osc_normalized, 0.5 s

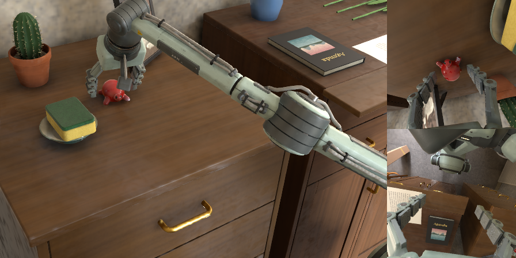R 332 34 183, 0 0 -100, 0 100 0, 116. L 692 577 28, 49 -9 -87, 17 98 0, 78. Camera -159 981 592, 65 -48 -58, -56 -83 5

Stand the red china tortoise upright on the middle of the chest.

[0.000, 0.000, 0.000, 0.000, 0.000, 0.000, -1.00, -0.097, 0.006, 0.208, 0.000, 0.000, 0.000, -0.47]
